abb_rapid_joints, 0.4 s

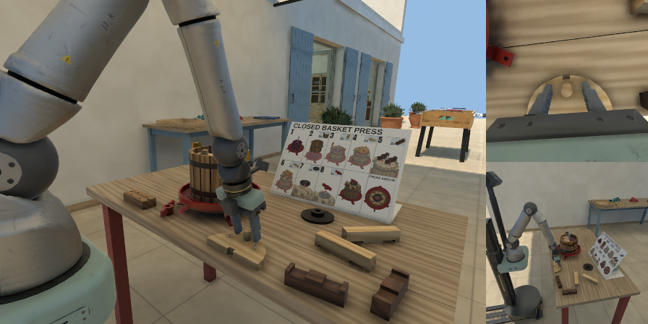R joints 21 29 8 134 -12 3 -1, 446 -92 40, 25 -1 -97, -3 -100 1, 50. Torso joints 462. Base. Camera -27 -483 361, 74 63 -23, 65 -76 1
MoveAbsJ [21.1,28.8,7.6,133.8,-12.1,3.2,-1.3], vmax, fine, tool0;
g_MoveTo 49.6;
Set_torso [461.8];
Set_base [0.0,0.0,0.0];

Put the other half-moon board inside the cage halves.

MoveAbsJ [20.4,29.9,6.9,133.5,-12.2,2.4,-1.2], vmax, fine, tool0;
